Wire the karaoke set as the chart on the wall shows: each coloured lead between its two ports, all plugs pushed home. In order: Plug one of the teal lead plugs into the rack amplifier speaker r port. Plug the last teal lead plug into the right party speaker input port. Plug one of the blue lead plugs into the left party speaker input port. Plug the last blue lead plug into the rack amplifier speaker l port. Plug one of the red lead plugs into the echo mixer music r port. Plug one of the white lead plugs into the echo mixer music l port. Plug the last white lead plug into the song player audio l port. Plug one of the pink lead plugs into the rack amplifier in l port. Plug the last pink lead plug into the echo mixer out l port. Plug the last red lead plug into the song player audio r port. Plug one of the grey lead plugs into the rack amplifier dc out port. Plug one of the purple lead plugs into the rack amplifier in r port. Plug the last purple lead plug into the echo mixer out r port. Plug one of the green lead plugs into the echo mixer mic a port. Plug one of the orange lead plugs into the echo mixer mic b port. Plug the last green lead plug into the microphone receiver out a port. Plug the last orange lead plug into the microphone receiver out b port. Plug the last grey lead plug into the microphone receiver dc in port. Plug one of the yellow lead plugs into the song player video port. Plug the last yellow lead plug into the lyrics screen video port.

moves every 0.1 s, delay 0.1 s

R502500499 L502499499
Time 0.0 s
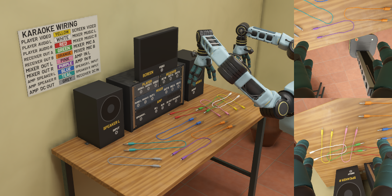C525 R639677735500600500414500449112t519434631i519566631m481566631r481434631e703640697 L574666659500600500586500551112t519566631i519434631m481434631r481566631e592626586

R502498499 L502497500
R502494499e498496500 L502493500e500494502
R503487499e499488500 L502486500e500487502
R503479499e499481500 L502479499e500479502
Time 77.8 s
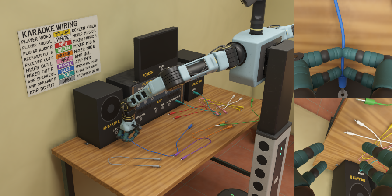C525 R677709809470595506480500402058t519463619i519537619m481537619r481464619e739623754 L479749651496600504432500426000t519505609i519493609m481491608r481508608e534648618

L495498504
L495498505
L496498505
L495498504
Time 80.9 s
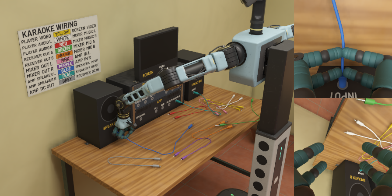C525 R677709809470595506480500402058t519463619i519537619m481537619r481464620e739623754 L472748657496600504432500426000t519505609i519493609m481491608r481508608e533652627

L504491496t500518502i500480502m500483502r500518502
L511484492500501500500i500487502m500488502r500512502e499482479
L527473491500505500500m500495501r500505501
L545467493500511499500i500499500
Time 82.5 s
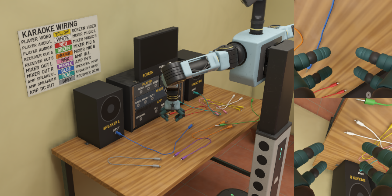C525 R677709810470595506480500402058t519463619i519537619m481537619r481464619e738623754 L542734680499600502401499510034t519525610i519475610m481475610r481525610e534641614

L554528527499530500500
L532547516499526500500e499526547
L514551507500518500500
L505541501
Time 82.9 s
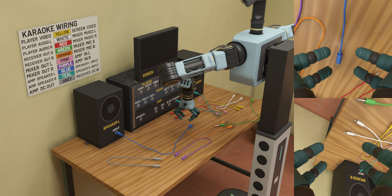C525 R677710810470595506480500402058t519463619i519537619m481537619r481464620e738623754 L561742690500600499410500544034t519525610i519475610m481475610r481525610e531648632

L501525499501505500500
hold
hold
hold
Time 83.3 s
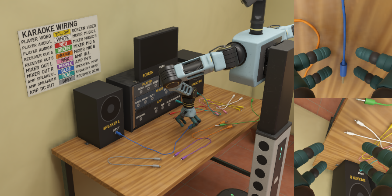C525 R677709810470595506480500402058t519463619i519537619m481537619r481464620e739623754 L562752691500600499415500552034t519525610i519475610m481475610r481525610e533653637

hold
L499505499t500495499i500505499m500504499r500496499
L499509499500501500500
L499513500m500504499
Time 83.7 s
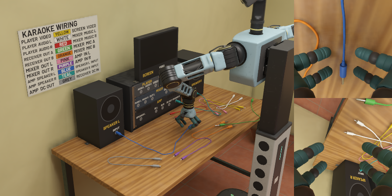C525 R677710810470595506480500402058t519463619i519537619m481537619r481464620e739623754 L562753691500600500415500552030t519523609i519477609m481476609r481524610e533653637

L500515500500502500500t500495500i500505500m500505500r500495500
L499515500t500495500i500505500m500505500r500495500
L500513499500501500500t500495500i500505500m500505500r500495500
L500509499t500495500i500505500m500505500r500495500
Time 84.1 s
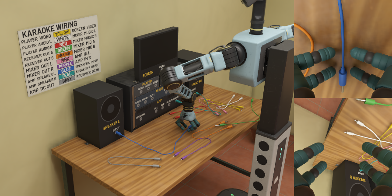C525 R677710810470595506480500402058t519463619i519537619m481537619r481464620e739623754 L562759691500600499416500554017t519516609i519483609m481482609r481518609e534656639

L500506499t500495500i500505500m500505500r500495500
Lt500496501i500504501m500504501r500496501
Lt500496501i500504501m500504501r500496501
Lt500496501i500504501m500504501r500496501
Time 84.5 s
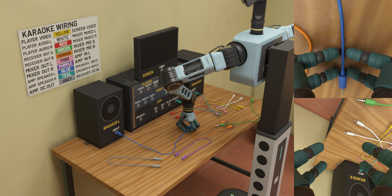C525 R677710810470595506480500402058t519463619i519537619m481537619r481464620e739623754 L562759692500600500416500554006t519511608i519488608m481487608r481513608e534657640

Lt500496501i500504501m500504501r500496501
Lt500496501i500504501m500504501r500496501
Lt500496501i500504501m500498501r500502501
L500505497t500496501i500504501m500498501r500502501
Lt500499499i500502499m500502499r500498499
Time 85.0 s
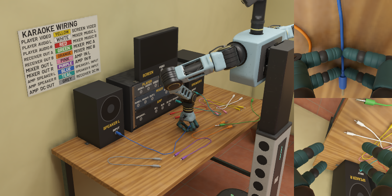C525 R677710810470595506480500402058t519463619i519537619m481537619r481464619e739623754 L562759692500600499416500554000t519506609i519492608m481490608r481510608e534657640

Lt500496497i500507495m500508495r500492495
L500504497t500493493i500512490m500514490r500486490
L499500497t500491493i500514489m500514490r500486490
L500494498t500492494i500513490
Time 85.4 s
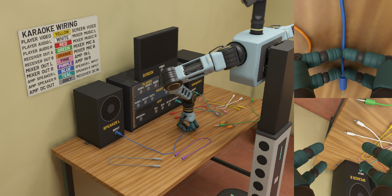C525 R677710810470595506480500402058t519463619i519537619m481537619r481464619e739623754 L562760692500600499416500554000t519505607i519493607m481492607r481508607e534657640

L499487498
L497479498500498500500i500512491
L485472494500492500500
L470468489500482500500
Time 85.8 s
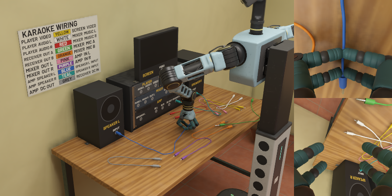C525 R677709810470595506480500402058t519463619i519537619m481537619r481464620e739623754 L561755691500600499415500553000t519505607i519494607m481492607r481508607e533655638

L453472484501468499500
L442479481502455499500
L437482480503447499500e503481462
L436480480502443500500
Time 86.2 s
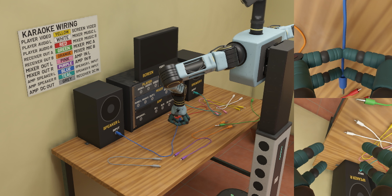C525 R677709810470595506480500402058t519463619i519537619m481537619r481464620e739623754 L544746686501600501401501510000t519505607i519494607m481492607r481508607e532647624

L436477483502442501500
L438479487502443501500
L443496496502447501500
L451515505502454501500
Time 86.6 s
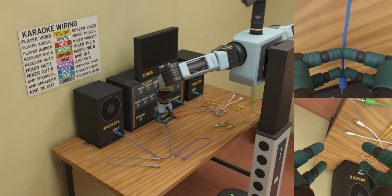C525 R677709809470595506480500402058t519463619i519537619m481537619r481464620e739623754 L525740682499600503411501454000t519505607i519494607m481492607r481508607e533643617

L465525510501468501500
L478524510
L490516506
hold
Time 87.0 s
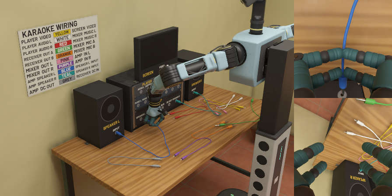C525 R677710810470595506480500402058t519463619i519537619m481537619r481464620e739623754 L513747685498600503433501426000t519505607i519494607m481492607r481508607e533648624

hold
L501501500500500501500
hold
hold
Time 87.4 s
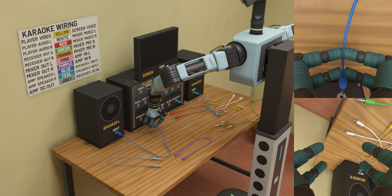C525 R677709809470595506480500402058t519463619i519537619m481537619r481464620e739623754 L513748685497600503433500426000t519505607i519494607m481492607r481508607e533648624

L500500499
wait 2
L500499500
L498499502501500501500
L497499504
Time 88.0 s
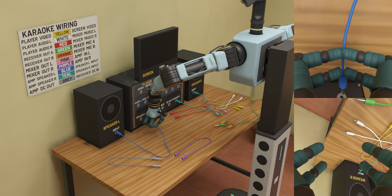C525 R677709809470595506480500402058t519463619i519537619m481537619r481464620e739623754 L513748685496600503433500426000t519505607i519494607m481492607r481508607e533648624

L496498504501501501500
L496499504501501501500
L495499504
L495499505
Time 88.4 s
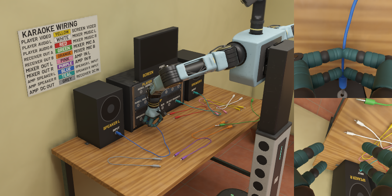C525 R677709810470595506480500402058t519463619i519537619m481537619r481464620e739623754 L511748687495600504432500427000t519505607i519494607m481492607r481508607e532649625

L495498505
L495498504
L495498504
L495499504
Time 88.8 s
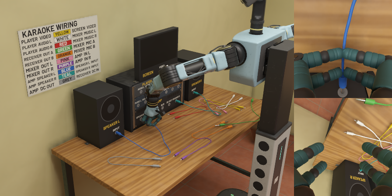C525 R677709810470595506480500402058t519463619i519537619m481537619r481464620e739623754 L510748688495600505432500427000t519505607i519494607m481492607r481508607e532649627

L495499504
L495499504
L494499505
L493499506
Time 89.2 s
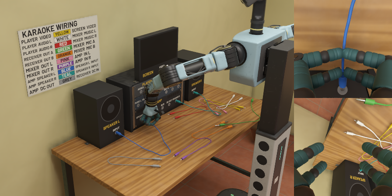C525 R677709809470595506480500402058t519463619i519537619m481537619r481464620e739623754 L508747690495600505432500427000t519505607i519494607m481492607r481508607e532649629

L493500506
L494500506e498498510
L493499506e498498510
L492499507e499499509
